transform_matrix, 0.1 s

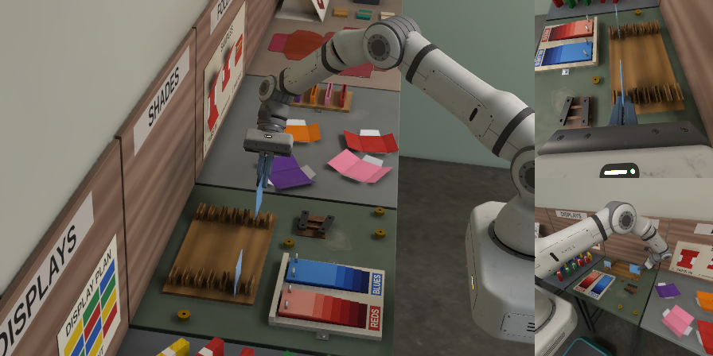R 631 -228 102, 1 66 -75, 100 -2 0, 2. Base. Camera 413 1366 1067, 11 -85 -51, -99 -16 5
matrix: 0.015 1.000 0.011 0.631 0.754 -0.018 0.656 -0.228 0.656 -0.001 -0.754 0.102; gripper: 0.002
base: 0.000 0.000 0.000

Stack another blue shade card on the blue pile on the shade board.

matrix: 0.094 0.996 0.009 0.626 0.717 -0.074 0.693 -0.223 0.691 -0.059 -0.721 0.126; gripper: 0.000
